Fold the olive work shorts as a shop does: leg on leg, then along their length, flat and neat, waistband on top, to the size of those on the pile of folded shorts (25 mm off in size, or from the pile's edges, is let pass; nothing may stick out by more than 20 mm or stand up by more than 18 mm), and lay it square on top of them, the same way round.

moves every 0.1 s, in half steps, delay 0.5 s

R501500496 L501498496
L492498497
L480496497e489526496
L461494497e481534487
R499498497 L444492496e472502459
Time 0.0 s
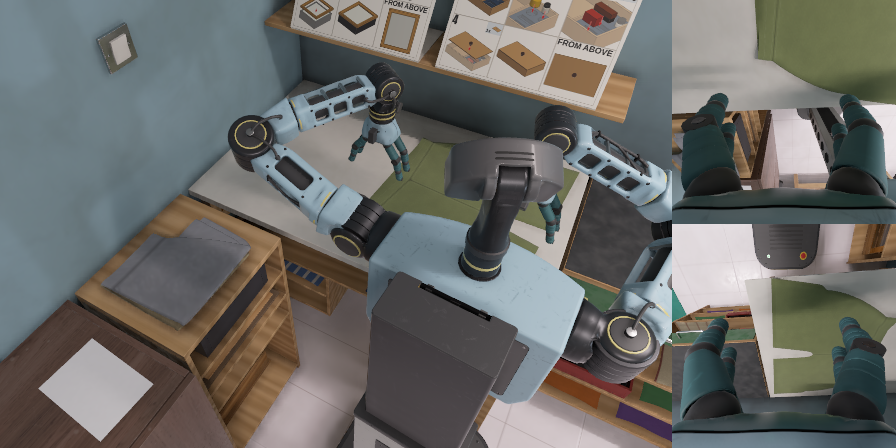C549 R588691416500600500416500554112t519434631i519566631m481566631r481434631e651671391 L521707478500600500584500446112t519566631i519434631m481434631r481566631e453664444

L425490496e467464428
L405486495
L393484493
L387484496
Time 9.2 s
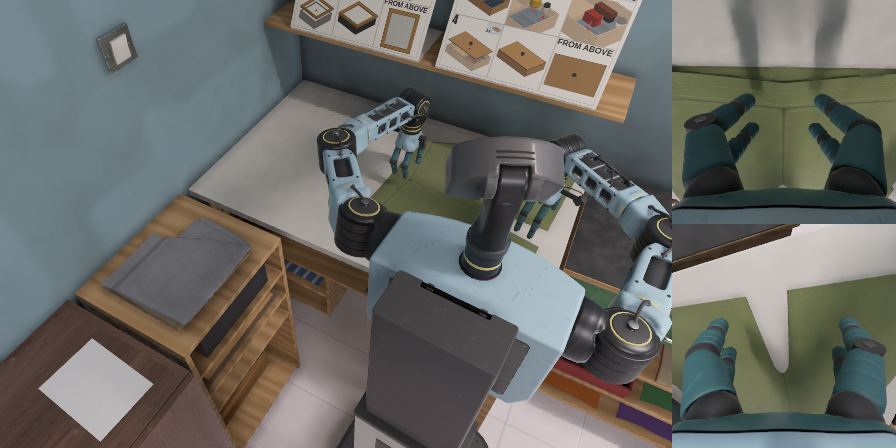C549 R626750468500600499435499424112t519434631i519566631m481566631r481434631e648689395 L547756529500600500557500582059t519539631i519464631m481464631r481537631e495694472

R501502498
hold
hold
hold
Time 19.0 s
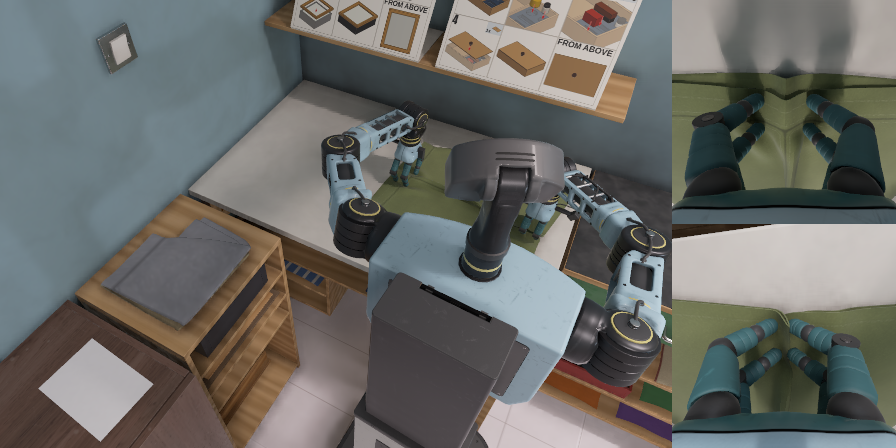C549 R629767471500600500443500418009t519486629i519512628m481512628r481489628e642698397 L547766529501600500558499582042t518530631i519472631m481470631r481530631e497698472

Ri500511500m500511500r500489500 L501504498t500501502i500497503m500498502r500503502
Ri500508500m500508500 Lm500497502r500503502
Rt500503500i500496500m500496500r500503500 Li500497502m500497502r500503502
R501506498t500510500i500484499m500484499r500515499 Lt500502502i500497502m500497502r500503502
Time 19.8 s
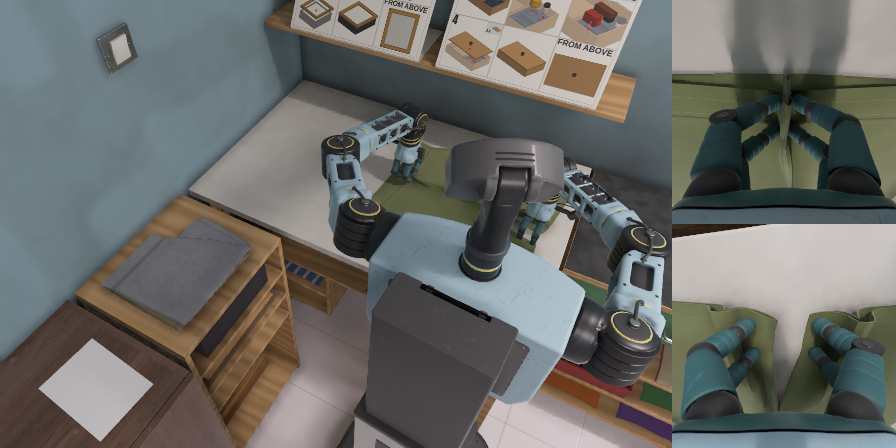C549 R628766471500600500443500418059t519463630i519538630m481538630r481463630e642698397 L547766529501600501558499582008t518514629i519490628m481488628r481512628e497699472

Rt500502502i500502503m500501503r500499503 L499506496t500511501i500487502m500489501r500511501
R501506498t500499502i500506505m500503503r500497504 Lt500509501i500487502m500489501r500510501
Rt500498502i500506504m500504503r500496504 Lt500508501i500488502m500491501r500508501
Rt500498502i500505503r500495503 L501506498i500489501m500493501r500507501
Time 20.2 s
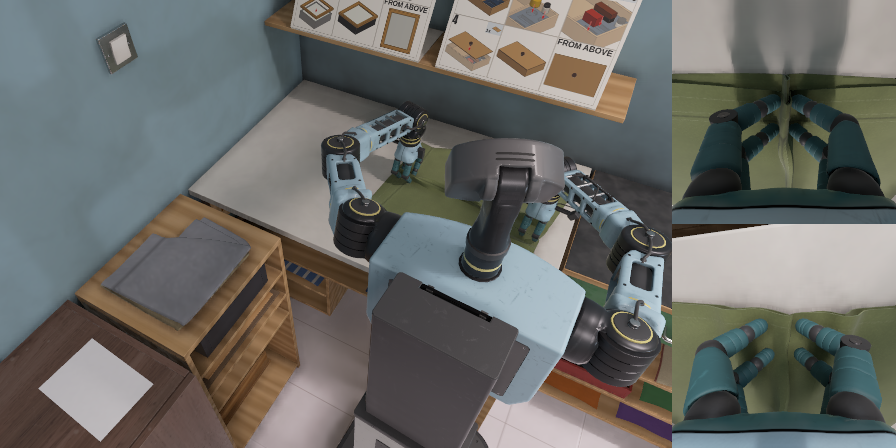C549 R629767471500600500443500418010t519483627i519510625m481509625r481491625e642698397 L547766529501600501558499582009t518514630i519489629m481487630r481514630e497699472

Rt500497503i500505503m500504503r500495503 L501506498t501504501i500490501m500494501
Rm500505502r500494502 Li500495502m500497501r500502501
R501508496t500494502i500507502m500507502r500492502 Lt500495499i500508499m500508499r500492498
Rt500490502i500512502m500512502r500487502 Lt500488497i500518495m500518495r500482495
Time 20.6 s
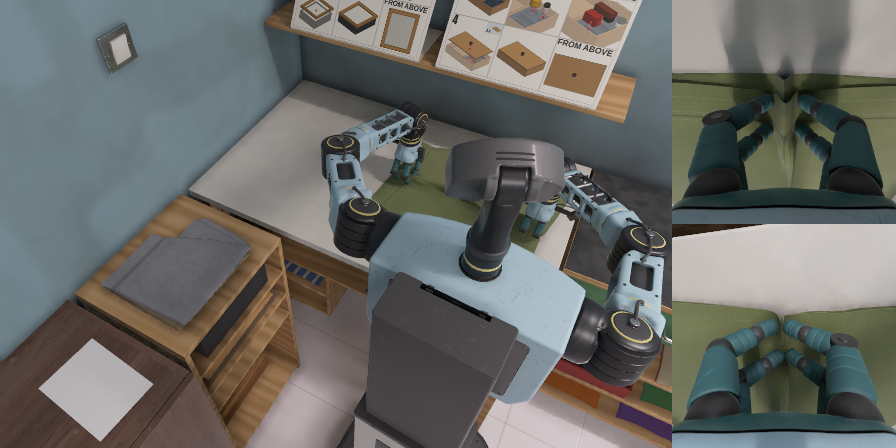C549 R629767471500600500443500418005t519487628i519508627m481509627r481492627e642698397 L547766529501600501558499582027t518523630i519480630m481478630r481523631e497698472

R501508498t500487502i500515502m500515502r500485502 L501506498t500483494i500526490m500526490r500474490
Rt500488502i500514502m500514502r500486502 Lt500487496i500519493m500518493r500482493
Rt500489502i500512502m500513502r500487502 L501502498t500495500i500507499m500506499r500494499
R501508496t500491501i500510501m500511501r500489501 L501502498t500500502i500500503m500500502r500499502
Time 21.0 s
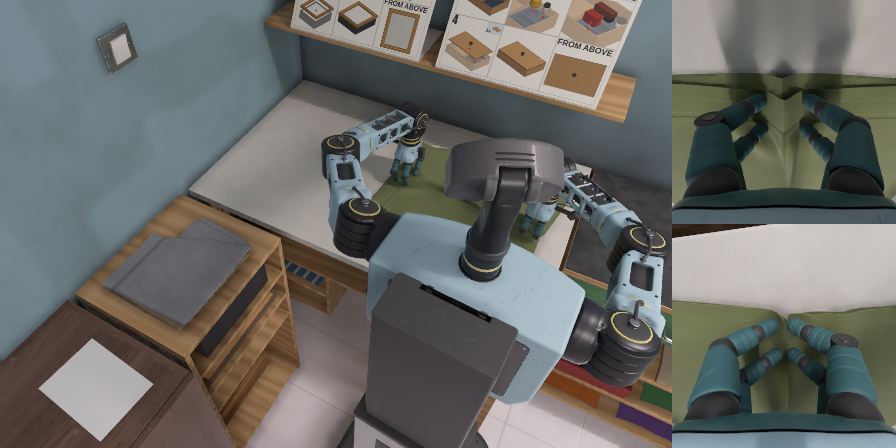C549 R629767471500600500443500418009t519486629i519512629m481512629r481489629e642698397 L547766529501600500558499582034t519526631i519476631m481475631r481525631e497698472

R501508496t500492501i500509501m500509501r500490501 L501504498t500501502i500498503m500498502r500501502
Rt500494501r500492501 Li500498502m500498502r500502502
Rt500497501i500502501m500503501r500497501 Li500497502m500498502
R503506499t500505499i500492499m500492499r500507499 Lt500502502i500497502m500497502r500503502
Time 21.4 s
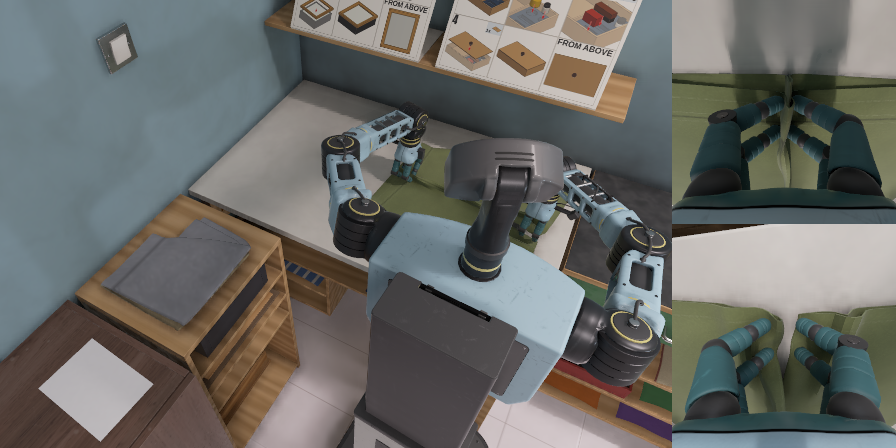C549 R628766472500600500443500418029t519477630i519523630m481523630r481478630e642698397 L547767529501600500558499582004t519513627i519493625m481491626r481509626e497699472

R503508499t500511498i500483496m500483497r500517497 Li500496502
Rt500517496i500475492m500475493r500524493 Lm500497501r500503501
Rt500520494i500472489m500472489r500528489 Lt500504501i500495502m500496501r500504501
Rt500513497i500483494m500483494r500516494 L499506497t500507501i500491502m500493501r500507501
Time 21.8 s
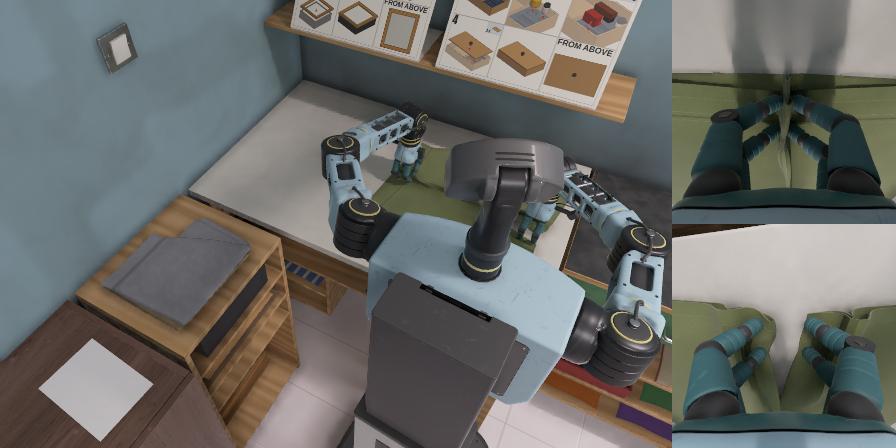C549 R628766471500600500443500418043t519470631i519530631m481530631r481470631e642698397 L547766529501600501558499582006t519513629i519491628m481489629r481511629e497699472

R499502497t500505500i500496500m500496500r500504500 Lt500508501i500489502m500491501r500509501
R499504497t500501501i500502503m500501502r500499502 L499504497t500507502i500489502m500491502r500509502
Rt500499502i500504504m500503503r500497503 Lt500506502i500489502m500493502r500508502
Ri500505504m500504503r500496503 Lt500505501i500490502m500494501r500506501
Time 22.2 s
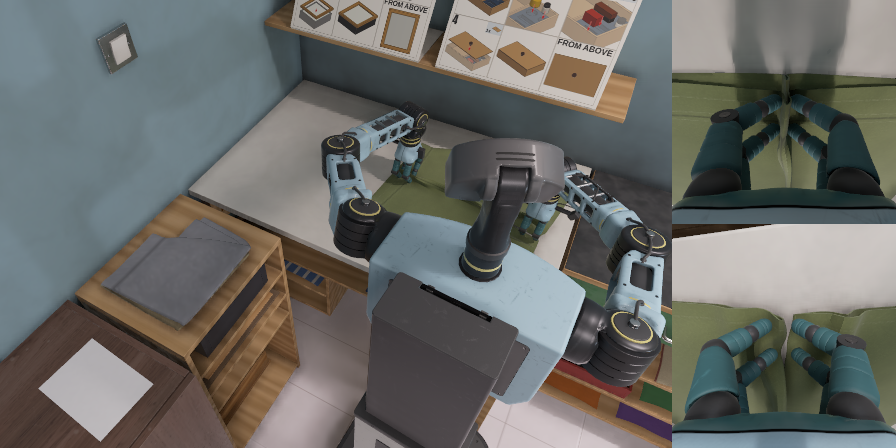C549 R629767471500600500443500418000t519488626i519504624m481506625r481494624e642698397 L548766529501600501558499582008t519514630i519490629m481487630r481513630e497699472

Rt500498502i500505503m500504502r500495503 Li500491502m500495501r500505501
R501508498t500498502m500504502 Lt500504501
Ri500503501r500496502
Rt500497502m500504502r500495502 Lt500502501i500494501m500497501r500503500
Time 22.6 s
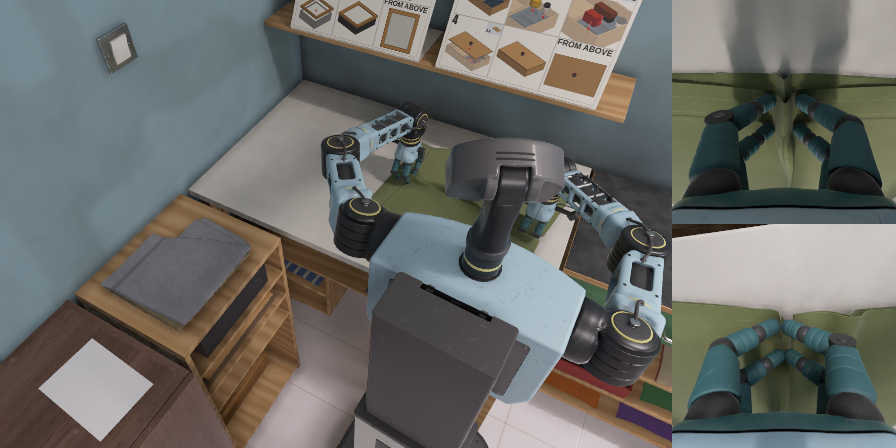C549 R629767471500600500443500418002t519488628i519507627m481508627r481493627e642698397 L547766529501600501558499582022t519520631i519482630m481480631r481520631e497698472

Ri500502501
Ri500502501 Lt500501500i500495501r500502500
Lt500499500i500498501m500501500r500499500
R500500500500500500500m500504501r500495502 Lt500495499i500506499m500507498r500492498
R501500498 Lt500492498i500511498m500512497r500488497
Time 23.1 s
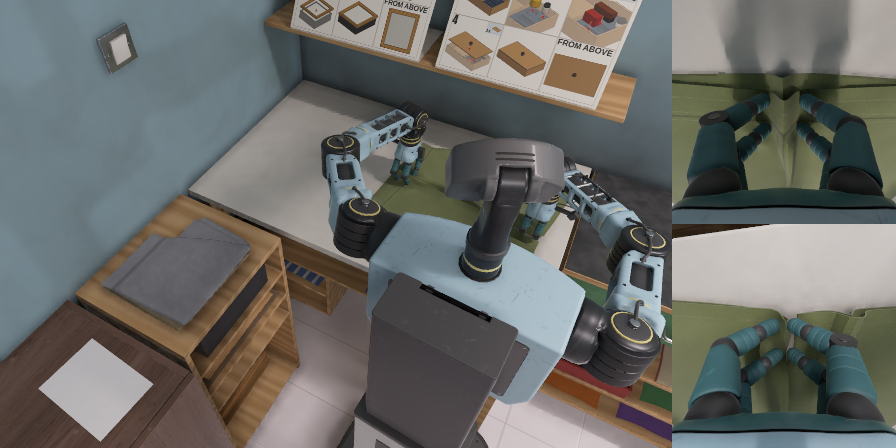C549 R629767471500600500443500418008t519488629i519512630m481511629r481490629e642698397 L547766529501600501558499582030t518523631i519477631m481477631r481524631e497698472

R501498498i500502501 Lm500510497
R501490496499502502500t500495501i500504500m500505501r500494501 Li500506499m500505499r500495499
R501482496t500494501i500506500m500506501r500493501 Lt500499500i500501500m500501500r500499500
R499476497t500482501i500518500m500518501r500480501 Lt500500501i500499501m500499501r500501501
R494476498t500494501i500507501m500506501r500493501 Lt500501501i500498501m500498501r500502501
R494482498t500486500i500515500m500514500r500485500 Li500497501m500498501r500503501
